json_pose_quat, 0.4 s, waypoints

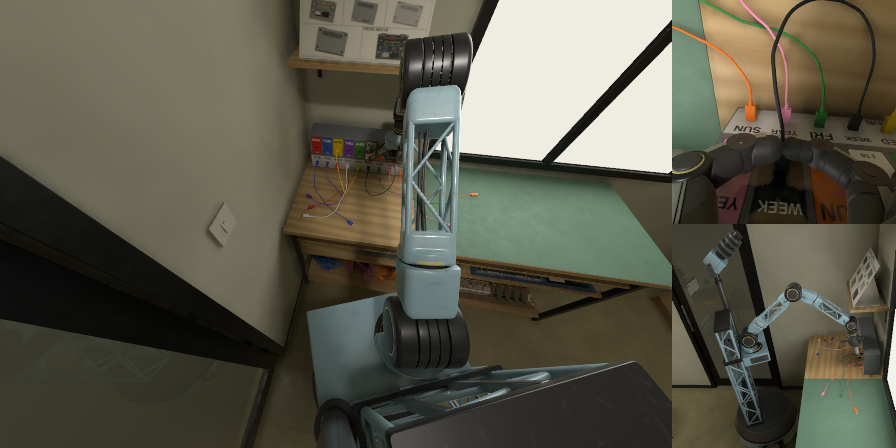R 825 -271 911, 15 -9 -99, 34 94 -3, 0, tips 0 -14 158, 30 126 155, 0 8 161, -30 124 157. Base. Camera 9 189 1627, 57 -12 -82, -21 -98 0
{"arm": {"position": [0.825, -0.271, 0.911], "rotation": [0.080, 0.170, 0.982, -0.031], "gripper": 0.000, "thumb": [0.000, -0.014, 0.158], "index": [0.030, 0.126, 0.155], "middle": [0.000, 0.008, 0.161], "ring": [-0.030, 0.124, 0.157]}, "base": [0.000, 0.000, 0.000]}

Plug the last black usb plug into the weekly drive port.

{"arm": {"position": [0.831, -0.271, 0.910], "rotation": [0.088, 0.170, 0.981, -0.035], "thumb": [0.000, -0.009, 0.156], "middle": [0.000, 0.002, 0.157], "ring": [-0.030, 0.126, 0.156]}, "base": [0.001, 0.000, 0.000]}
